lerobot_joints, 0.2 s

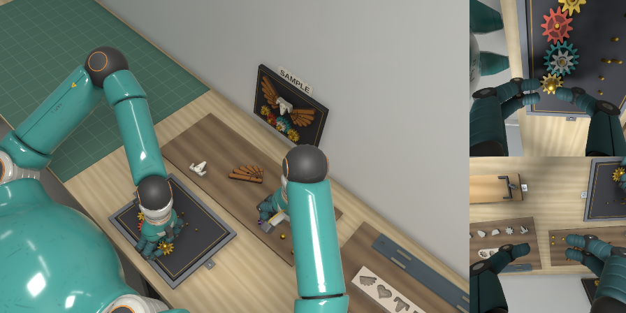R joints 148 93 -78 106 121 -114 -38, 422 -304 250, 0 -1 -100, 0 100 -1, 50, tips 0 -34 131, 12 33 132, -12 33 132. L joints 152 33 -93 124 -68 64 114, 283 -55 39, -1 -1 -100, 100 -2 -1, 20, tips 0 19 129, 12 -18 131, -12 -18 130. Torso joints 317. Base. Camera 11 -517 1074, 46 41 -79, 71 -71 4
{"right_j1.pos": 148.1, "right_j2.pos": 93.1, "right_j3.pos": -78.1, "right_j4.pos": 106.1, "right_j5.pos": 120.8, "right_j6.pos": -113.7, "right_j7.pos": -38.5, "right_grip.pos": 40, "right_thumb_x.pos": 0.0, "right_thumb_y.pos": -34.1, "right_thumb_z.pos": 130.8, "right_index_x.pos": 11.5, "right_index_y.pos": 33.0, "right_index_z.pos": 131.6, "right_middle_x.pos": -11.5, "right_middle_y.pos": 33.0, "right_middle_z.pos": 131.6, "left_j1.pos": 151.7, "left_j2.pos": 33.1, "left_j3.pos": -93.4, "left_j4.pos": 123.8, "left_j5.pos": -67.6, "left_j6.pos": 64.3, "left_j7.pos": 113.9, "left_grip.pos": 16, "left_thumb_x.pos": 0.0, "left_thumb_y.pos": 19.1, "left_thumb_z.pos": 129.3, "left_index_x.pos": 11.5, "left_index_y.pos": -18.2, "left_index_z.pos": 130.7, "left_middle_x.pos": -11.5, "left_middle_y.pos": -18.2, "left_middle_z.pos": 130.3, "t1.pos": 316.6, "forward.pos": 0.0, "left.pos": 0.0, "turn_left.pos": 0.0}

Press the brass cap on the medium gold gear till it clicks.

{"right_j1.pos": 148.1, "right_j2.pos": 93.1, "right_j3.pos": -78.1, "right_j4.pos": 106.1, "right_j5.pos": 120.8, "right_j6.pos": -113.7, "right_j7.pos": -38.5, "right_grip.pos": 40, "right_thumb_x.pos": 0.0, "right_thumb_y.pos": -34.4, "right_thumb_z.pos": 131.1, "right_index_x.pos": 11.5, "right_index_y.pos": 33.4, "right_index_z.pos": 131.8, "right_middle_x.pos": -11.5, "right_middle_y.pos": 33.4, "right_middle_z.pos": 131.8, "left_j1.pos": 152.3, "left_j2.pos": 32.8, "left_j3.pos": -92.8, "left_j4.pos": 124.9, "left_j5.pos": -67.3, "left_j6.pos": 64.1, "left_j7.pos": 115.4, "left_grip.pos": 16, "left_thumb_x.pos": 0.0, "left_thumb_y.pos": 19.0, "left_thumb_z.pos": 129.3, "left_index_x.pos": 11.5, "left_index_y.pos": -18.3, "left_index_z.pos": 130.7, "left_middle_x.pos": -11.5, "left_middle_y.pos": -18.0, "left_middle_z.pos": 130.4, "t1.pos": 316.6, "forward.pos": -0.2, "left.pos": -0.2, "turn_left.pos": 0.0}
